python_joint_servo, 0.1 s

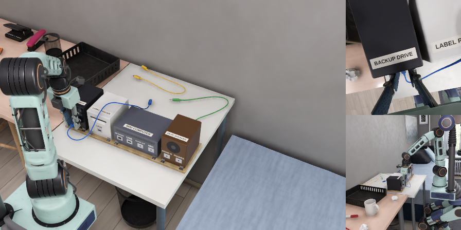R joints -37 -2 -6 128 -4 47 33, 341 174 809, 12 1 -99, 3 -100 -1, 28. Torso joints 132. Base. Camera -449 -637 1815, 67 32 -66, 46 -89 4
arm.servo_j([-0.651, -0.030, -0.097, 2.240, -0.077, 0.819, 0.574])
arm.gripper.move(0.028)
torso.move(0.132)
base.move(0.000, 0.000, 0.000)

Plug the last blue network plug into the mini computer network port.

arm.servo_j([-0.653, -0.042, -0.094, 2.243, -0.081, 0.823, 0.581])
